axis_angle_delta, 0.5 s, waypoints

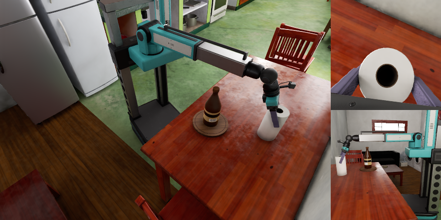R 897 276 930, 37 23 -90, 53 -85 0, 95. Camera 1172 -548 1711, -61 34 -72, 53 85 -5

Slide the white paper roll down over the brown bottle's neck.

position: -0.8 -0.7 4.5; gripper: 9.5
